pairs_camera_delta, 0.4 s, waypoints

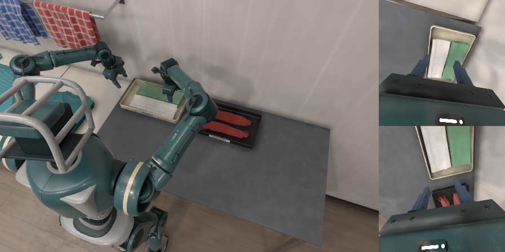R -80 -154 1211, 1 42 91, 31 -87 39, 60. L -342 -230 1265, 16 46 88, 35 -86 38, 60. Base. Camera 1122, -3 -56 -83

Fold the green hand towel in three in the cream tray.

R: position x=-2 y=+44 z=-66 rotation rx=-3.9 ry=-0.6 rz=-1.1 grip=+14 | L: position x=-30 y=+36 z=-60 rotation rx=-2.8 ry=-1.7 rz=+2.7 grip=+13 | base forward=+0 left=+0 turn_left=+0.0
